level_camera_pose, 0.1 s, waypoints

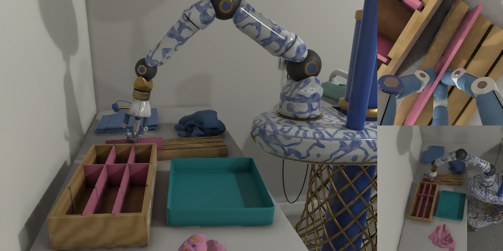R -199 423 1103, -22 97 -4, -15 0 99, 4, tips 0 -13 147, 8 5 147, -6 4 147. Base. Camera 504, 0 32 95, 100 1 0
R450606526478597496485500599004t500500500i500500500m500500500 B500500500

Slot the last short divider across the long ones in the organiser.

R450605526478597496485500599000t500521489i477487483m520488484
